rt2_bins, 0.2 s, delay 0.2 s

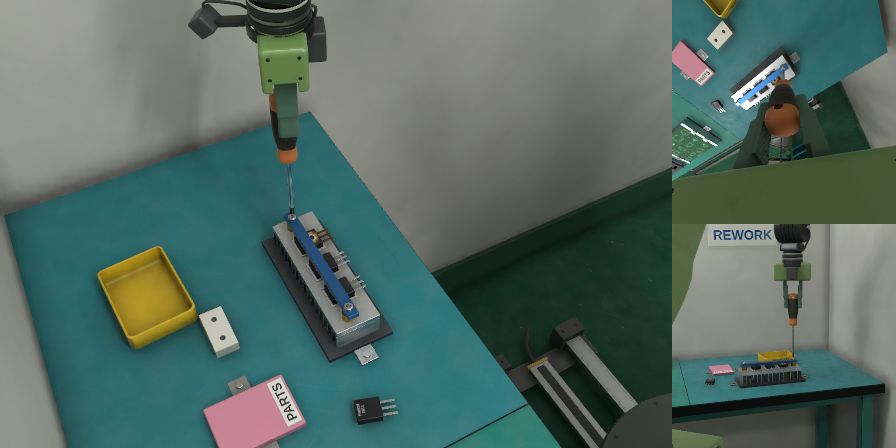R 788 -59 228, 0 0 -100, 27 -96 0, 31. Base. Camera 625 533 769, 12 -64 -76, -99 -17 -1

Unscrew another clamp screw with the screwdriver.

0 128 128 124 128 128 128 255 128 128 128
